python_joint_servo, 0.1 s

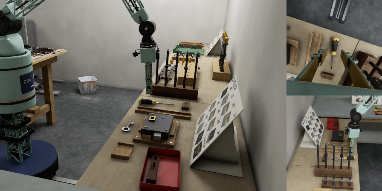R joints -5 50 95 0 30 -6, 883 69 860, 8 1 -100, -17 99 0, 60. Torso joints 150. Base. Camera 1167 -1349 1362, -20 91 -35, 97 23 4
arm.servo_j([-0.079, 0.876, 1.665, 0.005, 0.525, -0.098])
arm.gripper.move(0.060)
torso.move(0.150)
base.move(0.000, 0.000, 0.000)

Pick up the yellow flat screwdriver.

arm.servo_j([-0.079, 0.880, 1.670, 0.007, 0.508, -0.100])
